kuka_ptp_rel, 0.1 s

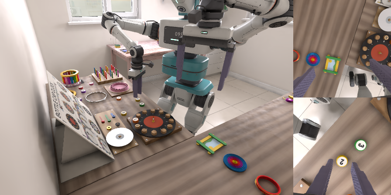R joints 107 33 -123 123 -90 63 -20, 353 -132 49, 0 0 -100, 97 26 0, 42. L joints 127 40 -114 73 -64 100 -146, 520 300 317, 0 0 -100, 9 -100 0, 128. Torso joints 309. Base. Camera 1020 494 537, -67 -56 -49, -64 77 1

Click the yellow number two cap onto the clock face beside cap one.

R: PTP_REL {A1 -0.02, A2 -0.03, A3 0.01, A4 -0.06, A5 0.04, A6 0.01, A7 -0.04}
L: PTP_REL {A1 -0.04, A2 -0.03, A3 -0.01, A4 -0.09, A5 0.00, A6 0.00, A7 -0.06}
